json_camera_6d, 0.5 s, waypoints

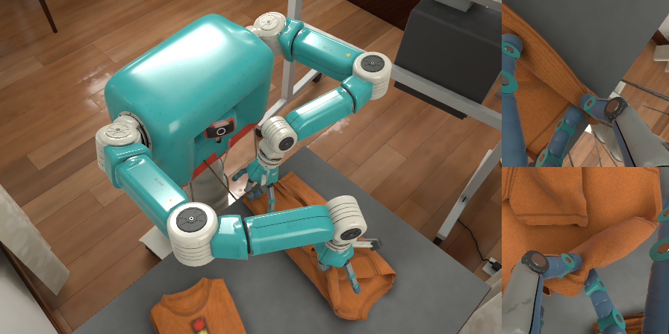R 177 227 1020, -2 60 80, -71 55 -43, 0, tips 0 -14 121, 85 0 117, 0 -1 122, -75 0 122. L 4 80 1190, -30 74 60, -72 24 -65, 0, tips 0 1 122, 75 0 122, 0 -12 122, -76 0 122. Base. Camera 1841, 0 -59 -81
{"right": {"position": [0.177, 0.227, 1.020], "rotation": [0.699, 0.581, -0.417, -0.714, 0.553, -0.429], "gripper": 0.000, "thumb": [0.000, -0.014, 0.121], "index": [0.085, 0.000, 0.117], "middle": [0.000, -0.001, 0.122], "ring": [-0.075, 0.000, 0.122]}, "left": {"position": [0.004, 0.080, 1.190], "rotation": [0.625, 0.630, -0.461, -0.719, 0.236, -0.654], "gripper": 0.000, "thumb": [0.000, 0.001, 0.122], "index": [0.075, 0.000, 0.122], "middle": [0.000, -0.012, 0.122], "ring": [-0.076, 0.000, 0.122]}, "base": [0.000, 0.000, 0.000]}

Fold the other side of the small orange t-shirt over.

{"right": {"position": [0.212, 0.213, 1.044], "rotation": [0.671, 0.601, -0.435, -0.741, 0.507, -0.440], "gripper": 0.000, "thumb": [0.000, -0.001, 0.115], "index": [0.086, 0.000, 0.117], "middle": [0.000, -0.021, 0.106], "ring": [-0.076, 0.000, 0.122]}, "left": {"position": [0.017, 0.073, 1.199], "rotation": [0.626, 0.627, -0.463, -0.684, 0.156, -0.713], "gripper": 0.000, "thumb": [0.000, -0.013, 0.113], "index": [0.075, 0.000, 0.122], "middle": [0.000, 0.010, 0.109], "ring": [-0.076, 0.000, 0.122]}, "base": [0.000, 0.000, 0.000]}
